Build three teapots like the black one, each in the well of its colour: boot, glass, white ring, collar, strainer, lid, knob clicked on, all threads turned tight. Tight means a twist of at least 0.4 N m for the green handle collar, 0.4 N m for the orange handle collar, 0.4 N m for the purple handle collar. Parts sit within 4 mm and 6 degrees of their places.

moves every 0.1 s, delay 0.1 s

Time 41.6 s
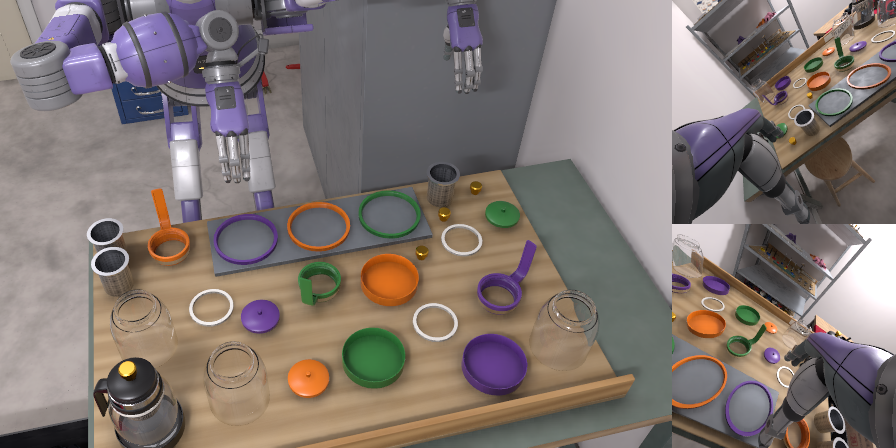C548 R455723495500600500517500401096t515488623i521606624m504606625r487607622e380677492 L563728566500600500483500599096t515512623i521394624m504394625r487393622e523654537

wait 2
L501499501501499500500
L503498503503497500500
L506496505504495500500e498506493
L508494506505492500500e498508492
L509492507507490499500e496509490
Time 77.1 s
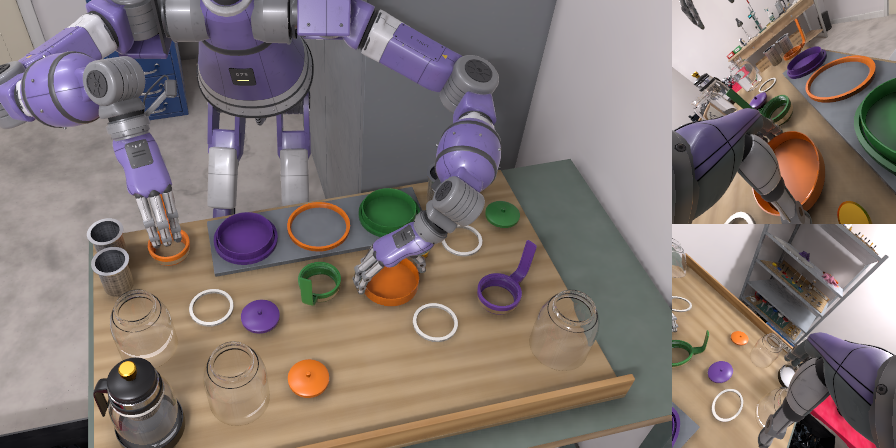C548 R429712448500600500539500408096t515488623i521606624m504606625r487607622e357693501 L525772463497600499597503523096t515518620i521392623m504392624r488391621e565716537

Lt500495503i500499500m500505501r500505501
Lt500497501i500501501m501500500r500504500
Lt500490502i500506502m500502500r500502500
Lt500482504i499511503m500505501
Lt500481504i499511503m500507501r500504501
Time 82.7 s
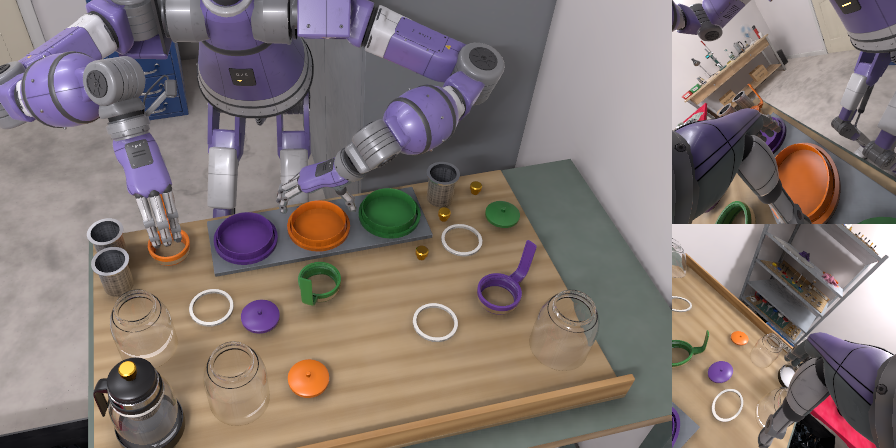C548 R429712448500600500539500408096t515488623i521606624m504606625r487607622e357693501 L490759497496600503599504488096t515521619i522386620m505385620r487397618e568712541

Lr500533453
Lr501508474
Lr501501491
Lr501500497
hold
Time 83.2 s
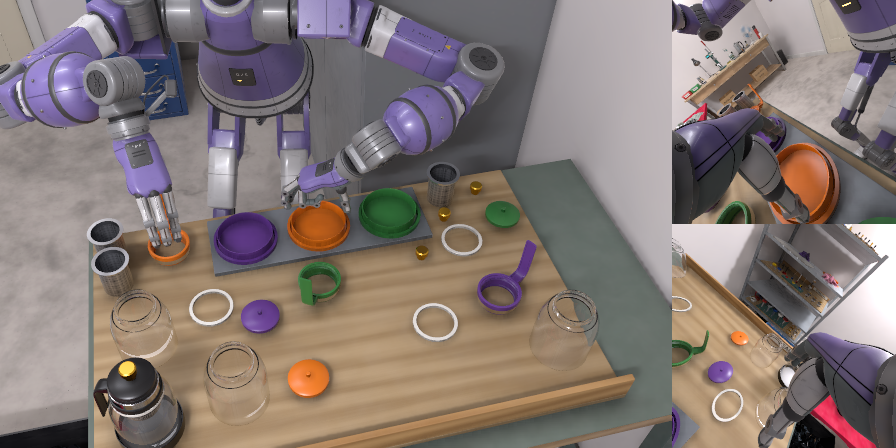C548 R429712448500600500539500408096t515488623i521606624m504606625r487607622e357693501 L490759497496600503599504488096t515512623i524394624m507394625r490460568e568712541

hold
L510497493500496500500t500492501i500507501m500503500
L521495486500491500500i500509501m500505500
L532492480500486500500t500494501i500507501m500505500
L539491475500481499500m500505500
L542490473499478499500t500498501m500501500
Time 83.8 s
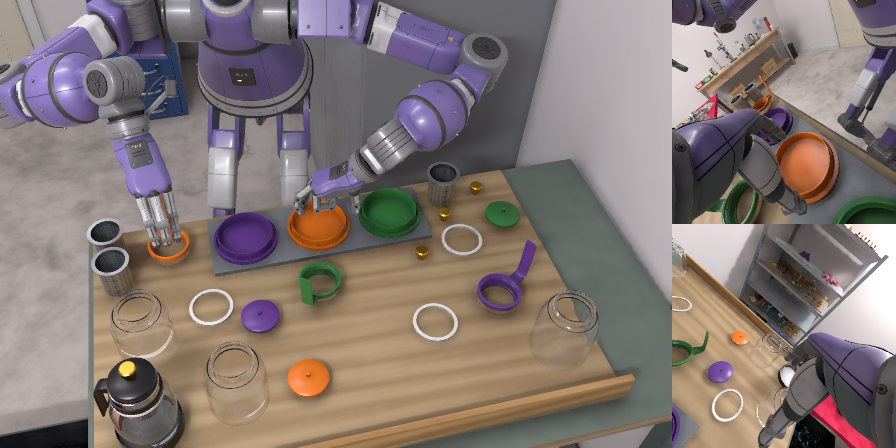C548 R429712448500600500539500408096t515488623i521606624m504606625r487607622e357693501 L496758493496600503600504498090t515505624i524402625m506397625r490460566e570707545

L543489472499476499500t500499500m500504500
L544489471500474499500m500503500
L543490472500473499500
L543490473499472499500
L543489473499471499500
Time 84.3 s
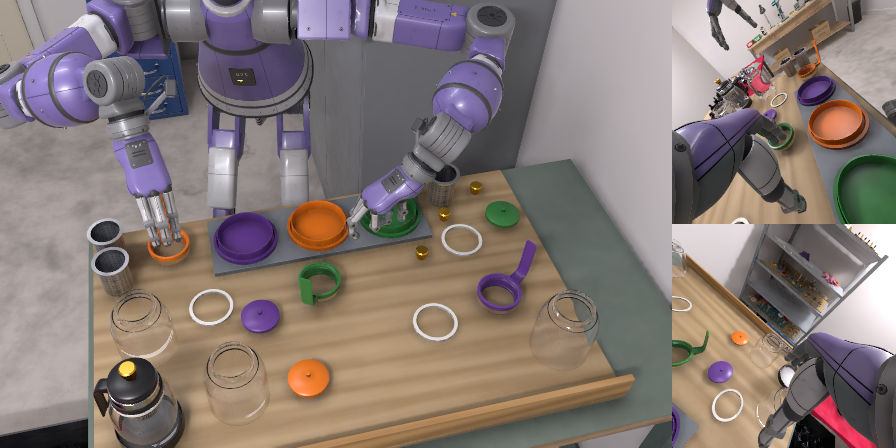C548 R429712448500600500539500408096t515488623i521606624m504606625r487607622e357693501 L522751477496600500589503546085t515503624i524403625m506403625r490460566e573695552

L542489473500472499500
L541490473500472499500
L541490472500471499500
L540490473500471499500
L540490474500471499500
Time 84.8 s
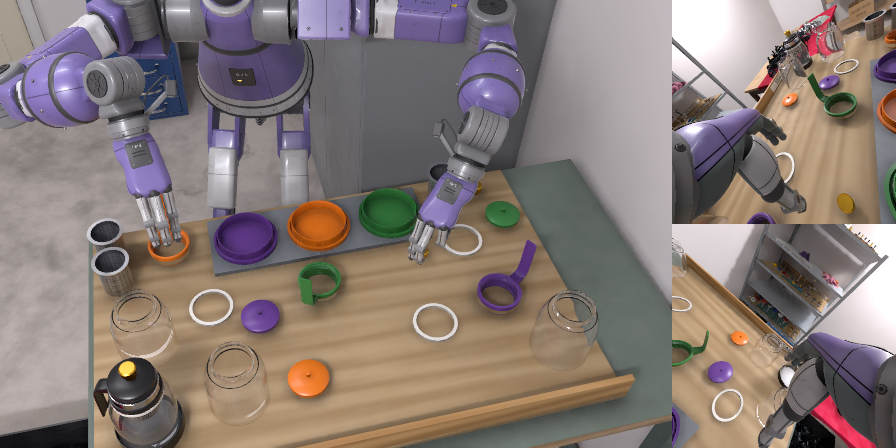C548 R429712448500600500539500408096t515488623i521606624m504606625r487607622e357693501 L543746463497600499557502582085t515503624i524403625m506403625r490460566e573692554

L541489473500471499500
L542490472500472499500e496514483
L542490472500472499500
L542489471501472499500
L542490471501473499500
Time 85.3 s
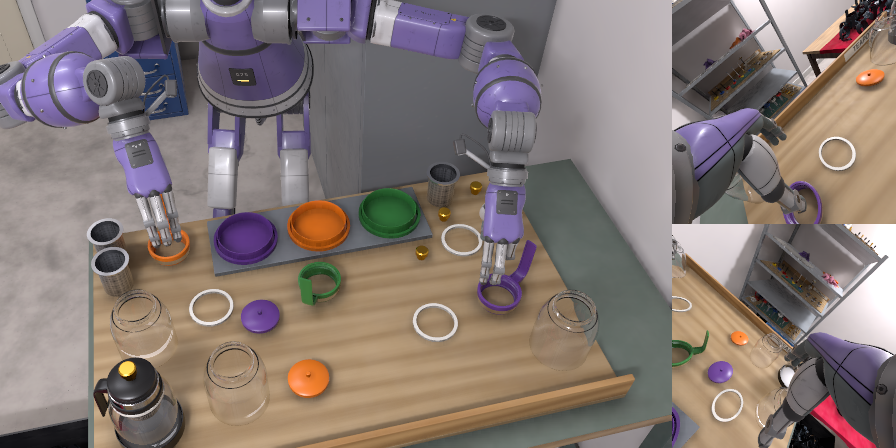C548 R429712448500600500539500408096t515488623i521606624m504606625r487607622e357693501 L568740447498600498501502600085t515503624i524403625m506403625r490460566e572699546

L542490471500475498500
L543489471500476498500
L541491472501478498500
L538495473501481499500
L528504479500486499500
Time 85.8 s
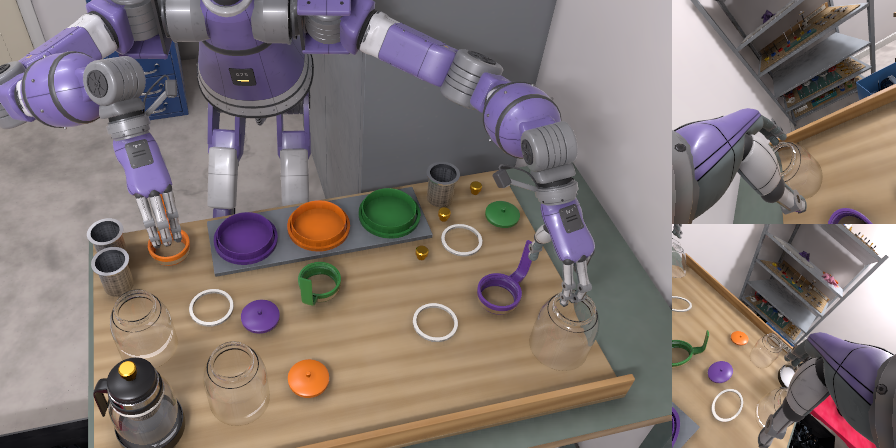C548 R429712448500600500539500408096t515488623i521606624m504606625r487607622e357693501 L592734432499600499455500589085t515503624i524403625m506403625r490460566e562704524

L516511487500491498500
L508509494500495498500
hold
hold
hold
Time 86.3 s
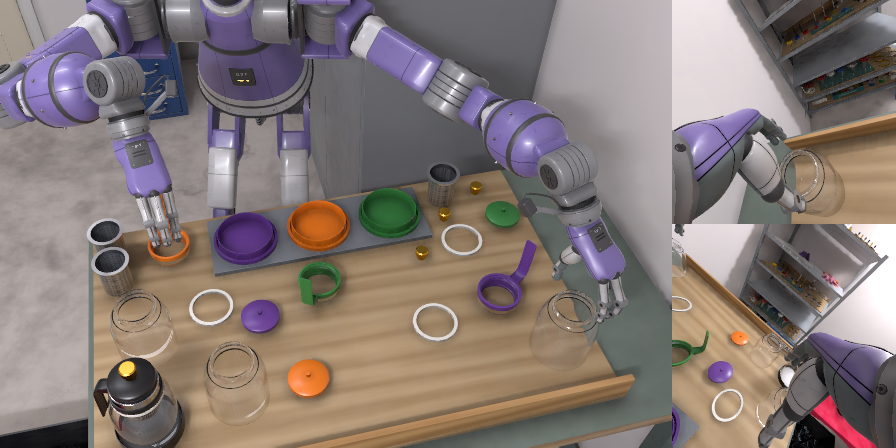C548 R429712448500600500539500408096t515488623i521606624m504606625r487607622e357693501 L601737426499600499441500581085t515503624i524403625m506403625r490460566e554700512

L500511500501501499500
L500521501
L500521500
L501516500
L500508500
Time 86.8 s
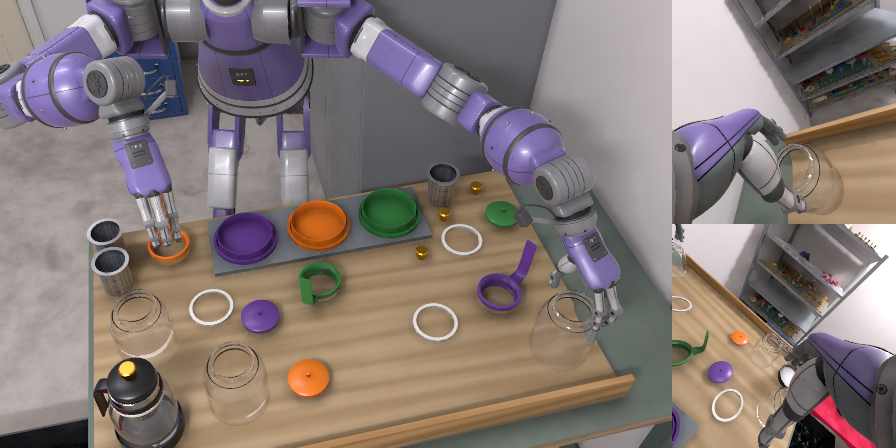C548 R429712448500600500539500408096t515488623i521606624m504606625r487607622e357693501 L601744426500600500442500581085t515503624i524403625m506403625r490460566e554703512

L499502500
hold
L500500500
Lt500495500i500503500m500503500
Lt500493500i500505500m500505500
Lt500493500m500505500
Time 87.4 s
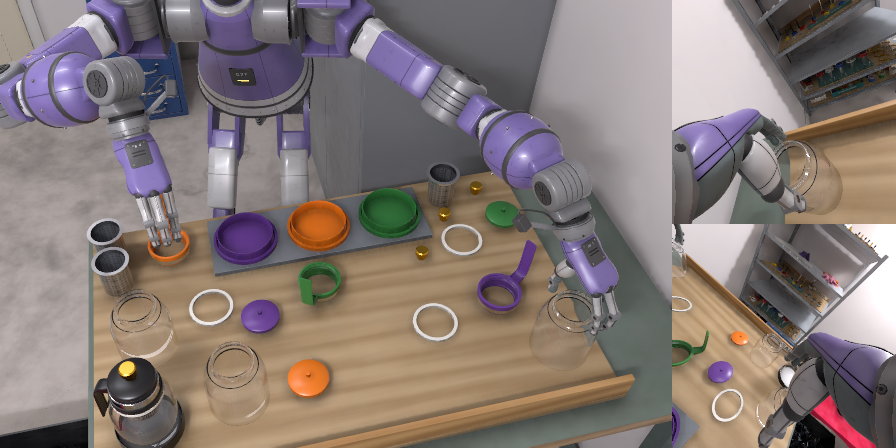C548 R429712448500600500539500408096t515488623i521606624m504606625r487607622e357693501 L601746426500600500442500581083t515502624i524404625m506404625r490460566e553704512

Lt500494500i500505500m500505500
Lt500494500i500505500m500505500
Lt500494500i500505500m500505500
Lt500499500i500505500m500505500
Li500505500m500505500
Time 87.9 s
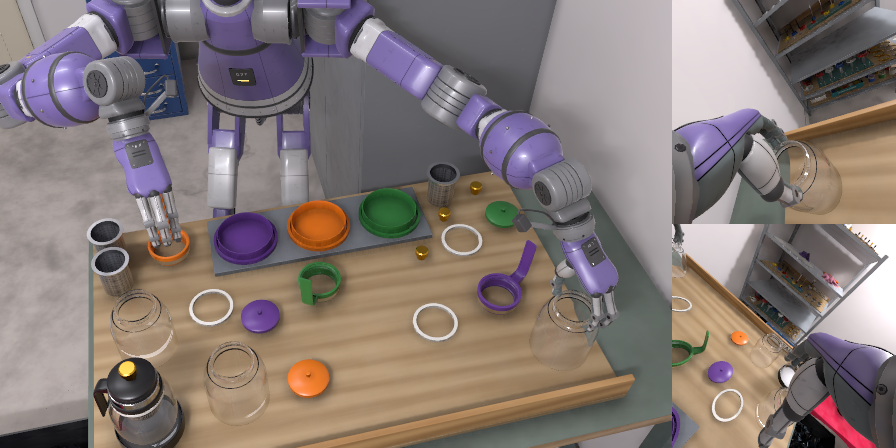C548 R429712448500600500539500408096t515488623i521606624m504606625r487607622e357693501 L601746426500600500442500581065t515492624i524412625m506412625r490460566e553704512

Li500499500m500505500
Lt500490500i500502500m500502500r500500499
Lt501481499i499506500m500505499r500500497
Lt501475497i499511499m500509498
L500498500m500510498r500500497
L500489500i499513499m500512498r500500497
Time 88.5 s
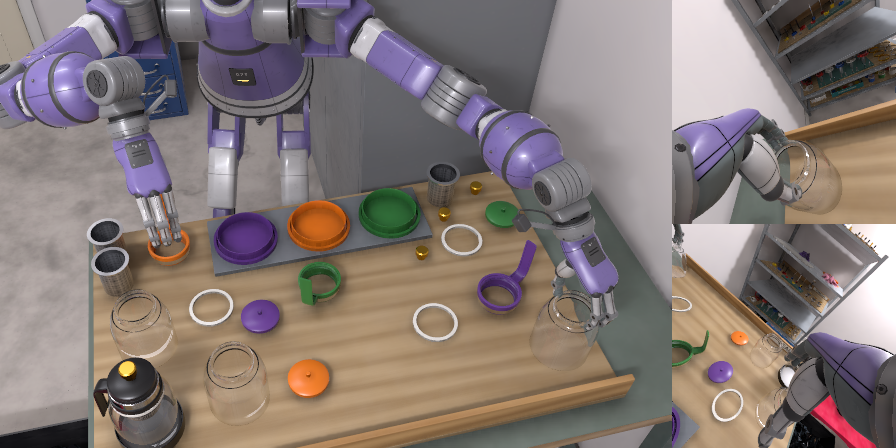C548 R429712448500600500539500408096t515488623i521606624m504606625r487607622e357693501 L601746426500600500442500581061t515490624i524414625m506415625r490460564e553704512

L499477501500502500500r500500497
L493467508500508500500t502477497r500500497
L486463516500515500500
L478469525500521500500r500499497e526499538
L470479532500526500500
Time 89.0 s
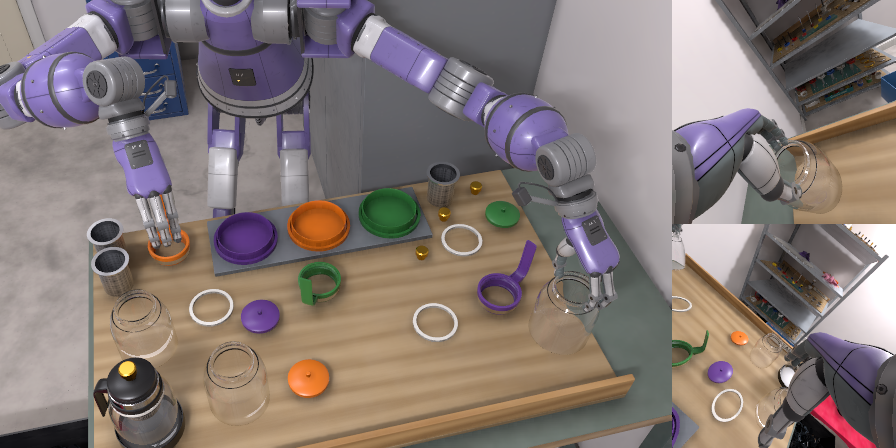C548 R429712448500600500539500408096t515488623i521606624m504606625r487607622e357693501 L598733429501600500452500588060t515490624i524415625m506415625r490460560e558702517

L466490536500528500500
L466495537500529501500r500499498
L468499535501529502500
L469500534501529501500
L469500533501529501500
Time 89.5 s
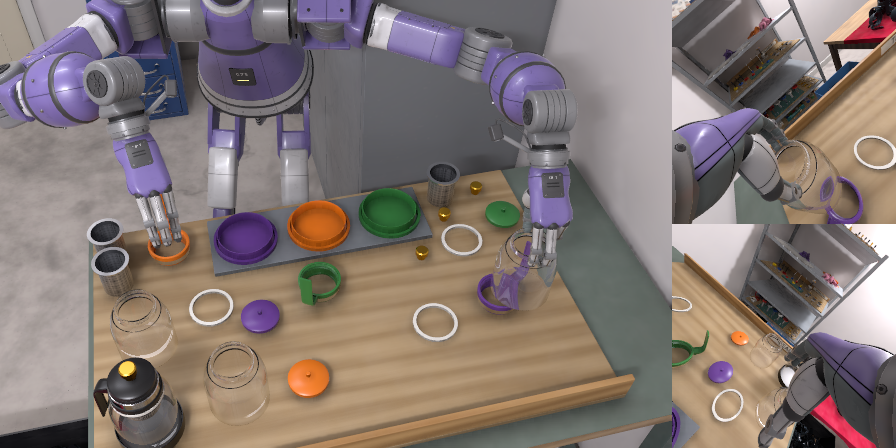C548 R429712448500600500540500408096t515488623i521606624m504606625r487607622e357693501 L581728447502600500501500600060t515490624i524415625m506415625r490458556e570699542

L470500533501529501500
L471500531500528501500
L471500531500529501500
L472500530501528502500
L471500531501528501500
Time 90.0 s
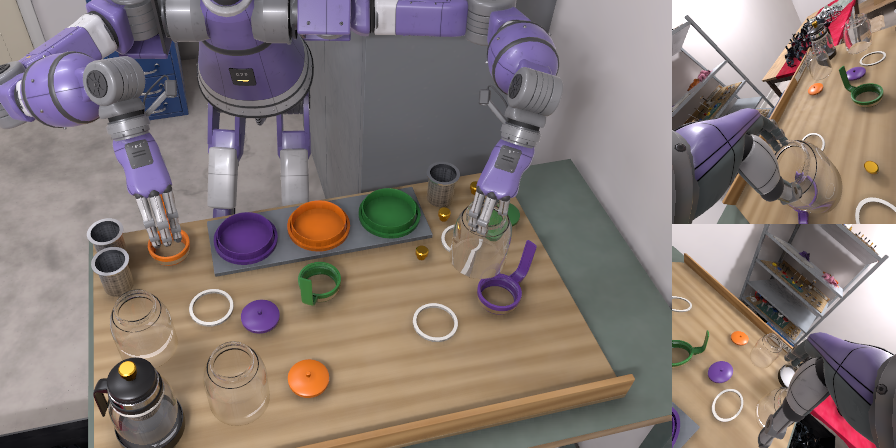C548 R429712448500600500539500408096t515488623i521606624m504606625r487607622e357693501 L565728464502600499552500585060t515490624i524415625m506415625r490458556e574687557

L471500532501528501500
L471500532501528501500
L470500533500528501500
L468500534500528501500e499495508
L467500535501528501500
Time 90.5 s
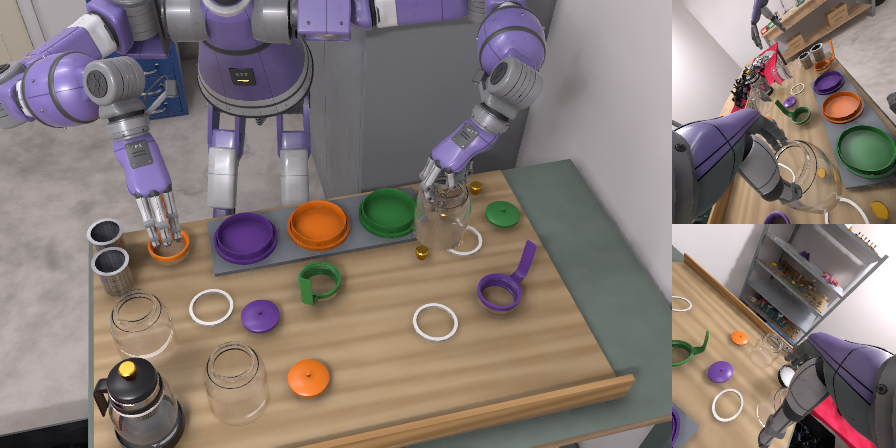C548 R429712448500600500539500408096t515488623i521606624m504606625r487607622e357693501 L549728482501600499588499547060t515490624i524415625m506415625r490458556e573679564

L467500536501528501500
L466502536501526501500
L468506534501523500500
L477511525500518500500
L487515514500511501500
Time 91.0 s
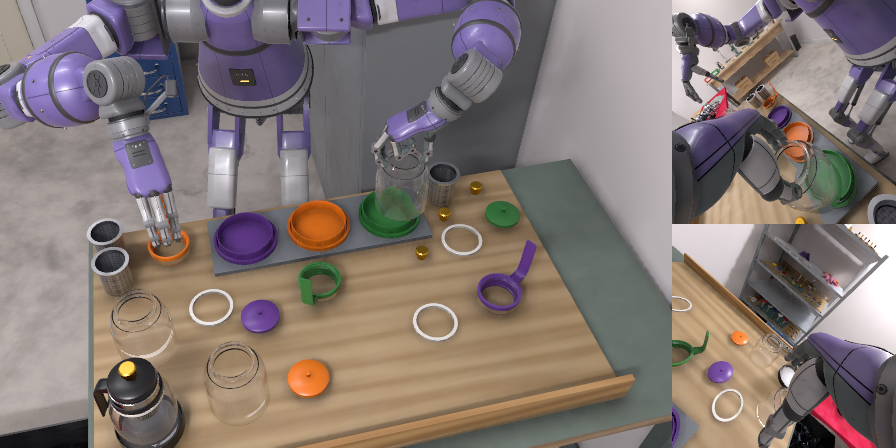C548 R429712448500600500539500408096t515488623i521606624m504606625r487607622e357693500 L531730501501600499600499500060t515490624i524415625m506415625r490458556e573677568

L495511506501505501500
L498504502
hold
hold
L501503500
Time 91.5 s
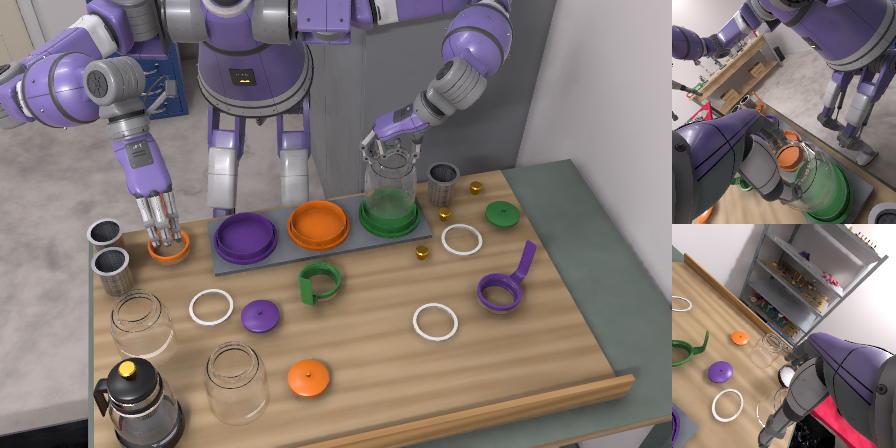C548 R429712448500600500539500408096t515488623i521606624m504606625r487607622e357694500 L527734505500600500599499489060t515490624i524415625m506415625r490458556e573677567

L502508500500500501500
L501510500
L500509500
L500509500
L500509500
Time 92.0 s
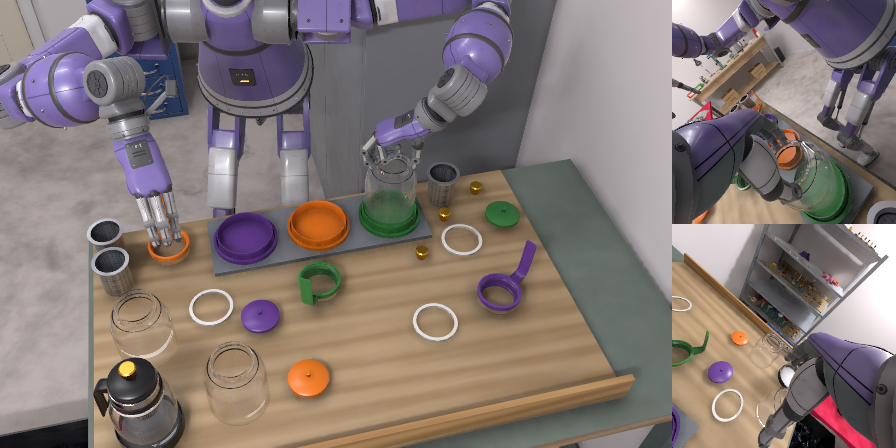C548 R429712448500600500539500408096t515488623i521606624m504606625r487607622e357694500 L527738505500600500599500489060t515490624i524415625m506415625r490458556e573678567

L500509500
L500508500
L500505500
hold
hold
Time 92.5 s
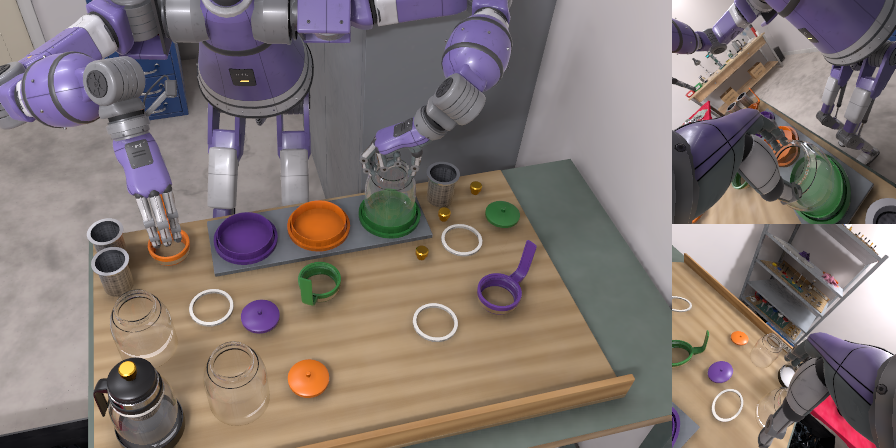C548 R429712448500600500539500408096t515488623i521606624m504606625r487607622e357693500 L527742505500600500599500489060t515490624i524415625m506415625r490458556e573678566

hold
Ri501500500r500492501
Ri502500500m501500500r500462496
Ri502500500m502500500r502438471
Rm502500500r502449450
Rr503475455
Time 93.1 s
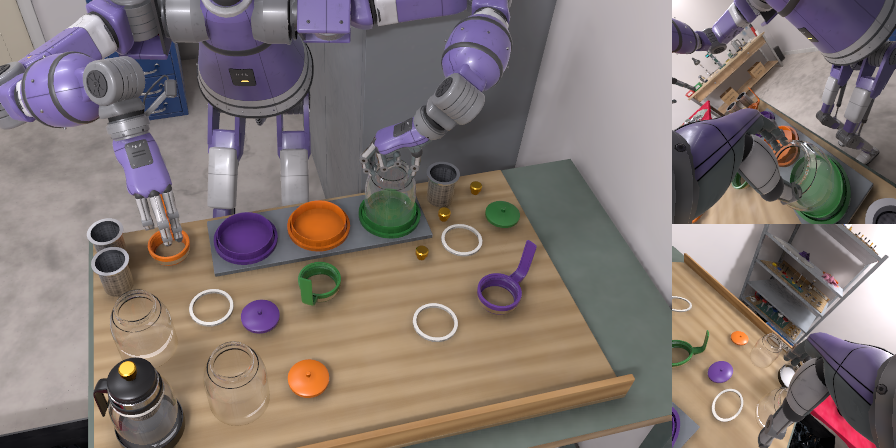C548 R429712448500600500539500408096t515488623i523606624m505606625r488551604e357694500 L527742505500600500599500489060t515490624i524415625m506415625r490458556e573678566

Rr501496475
hold
Rr500501496
Rt500505501i500492501m500495500 L500501500t500488499i499506500m500506499
Lt500501500i500501500m500501500
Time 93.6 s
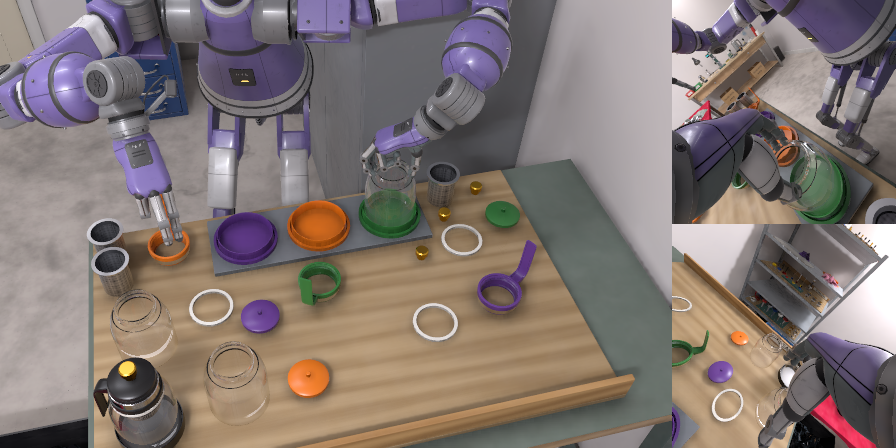C548 R429712448500600500539500408096t515488623i523605624m506606625r490540567e357694500 L527742505500600500599500489060t515490624i524415625m506415625r490458556e573678566

Rt500504501i501494500m500495500 Li500499500m500499500
Rt500505500m500495500 Lt500501500i500498500m500498500
Rt500507501i500498500m500498500 Lt500501500i500498500m500498500
Rt500519502i499491502m500492501r500500498 Lt500502500i500497500m500497500
Rt499500500i500501500m500498500r500499500 Lt500509500i500493500m500492500r500501504
